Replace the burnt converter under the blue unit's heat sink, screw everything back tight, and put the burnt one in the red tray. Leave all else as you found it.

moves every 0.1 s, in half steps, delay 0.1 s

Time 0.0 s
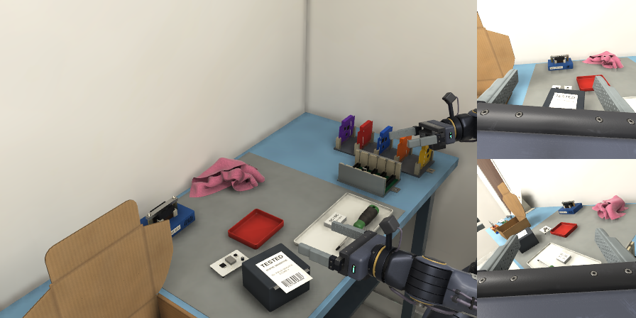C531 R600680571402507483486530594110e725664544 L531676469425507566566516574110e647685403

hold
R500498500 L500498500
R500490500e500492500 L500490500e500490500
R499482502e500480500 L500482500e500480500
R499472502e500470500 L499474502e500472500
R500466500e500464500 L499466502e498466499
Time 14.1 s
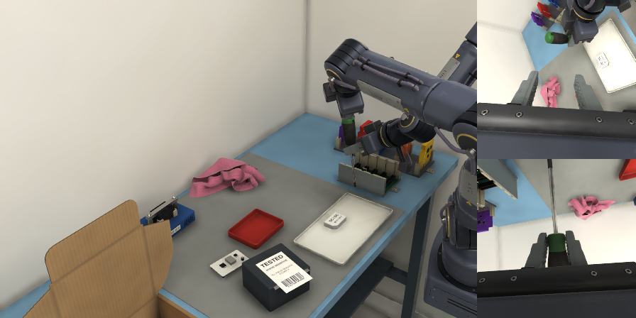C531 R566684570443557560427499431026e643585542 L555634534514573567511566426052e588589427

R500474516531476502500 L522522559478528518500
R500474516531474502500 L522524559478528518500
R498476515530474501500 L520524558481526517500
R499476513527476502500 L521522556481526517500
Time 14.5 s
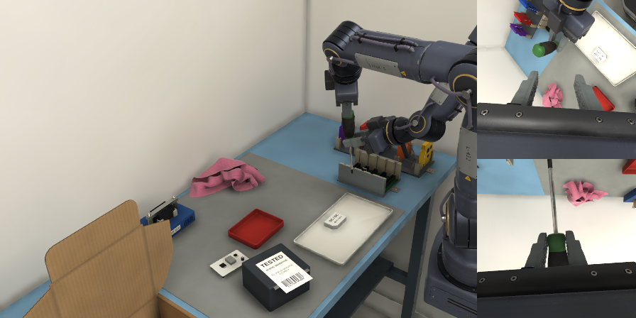C531 R566679573432543559441515421026e644585544 L558639546516584552487554417052e593581451

R499478509522480501500 L520522558481526517500
R500484507518486501500 L519524559478528518500
R500490504511492502500 L519524559479528516500
L517522558481526517500
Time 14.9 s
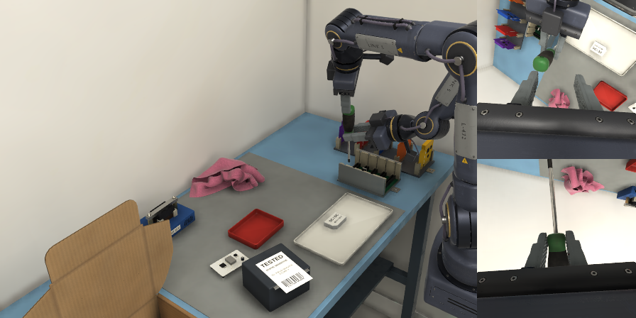C531 R565676575425535556450525417026e645585545 L562645559514593535464537414052e597581473

L516518548485522514500
L513512533489516512500
L508506518494510506500
hold
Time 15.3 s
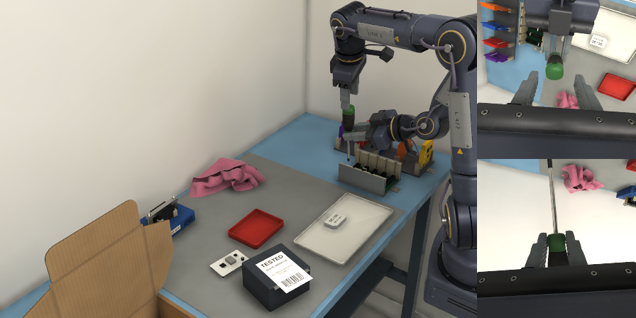C531 R565675575425535556450525417026e645585546 L565648567510596525451526417052e599583486

L501500498500500500500
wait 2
L501498498
hold
R504498498 L502496497
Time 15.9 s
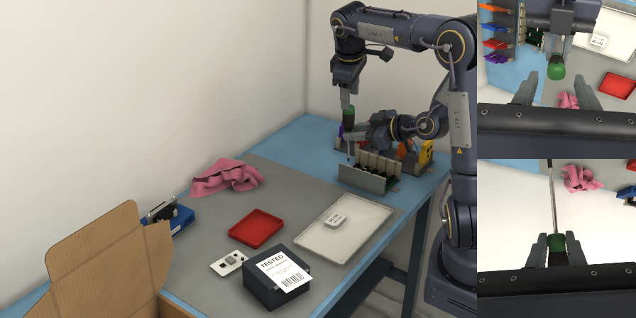C531 R565675575425535556450525417026e645585546 L564648567510596525451526417052e599583486

hold
hold
hold
hold
B504505501
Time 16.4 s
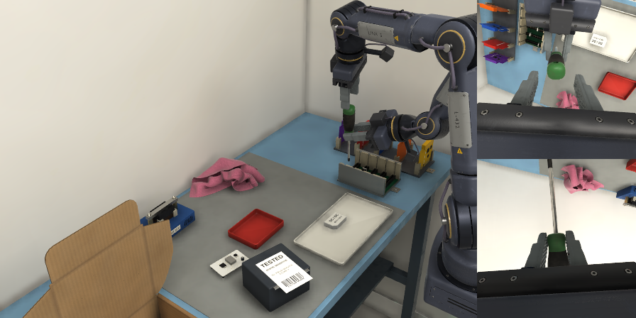C531 R565675575425535556450525417026e645585546 L564648567510596525451526417052e599583485

B513515503
B523526506
R492500498501500498500 B531535509
L493500496 B536541510
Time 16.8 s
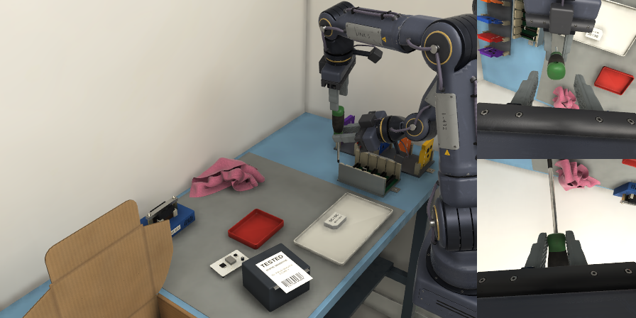C531 R551675572424535554452526416026e631585544 L550648564509596525452526416052e586583483

B537542510
B534539509
B527531507
R508496498 B518521505
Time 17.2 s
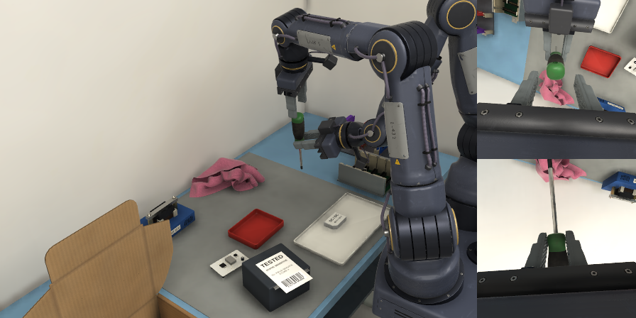C531 R527675566423535553454526415026e608585540 L526648558509596525454526415052e565583478

B508509502
hold
B500500500
B501501501
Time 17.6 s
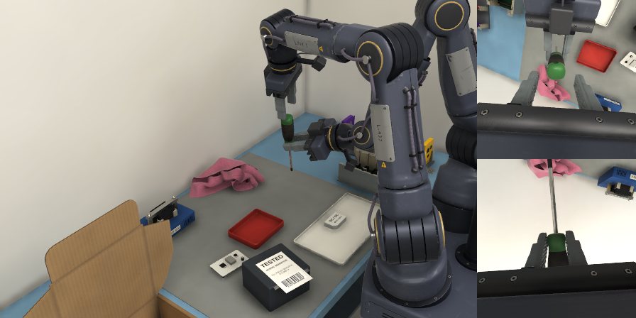C531 R525675565422535552454526415026e605585539 L525647557508596525454526415052e562583477

B503503501
B504504501
B504505501
B504505501
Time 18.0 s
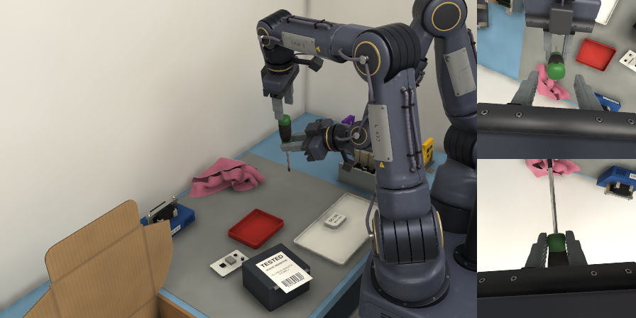C531 R522675564422535552455526415026e603585539 L521648556509596525455526415052e560583477

B505505501
B505506501
B506507502
B506507502
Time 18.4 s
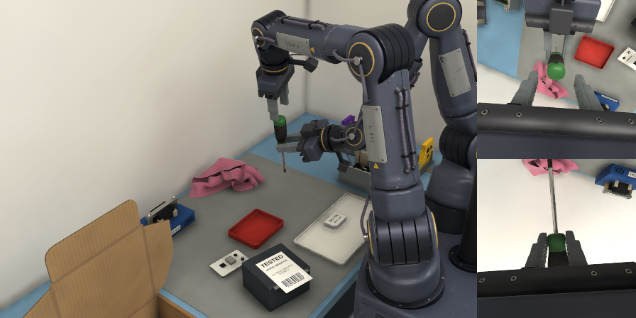C531 R518675563422535552455526414026e599585538 L518648555508596525455526414052e557583476

B507507502
B507507501
B507508502
B507508502
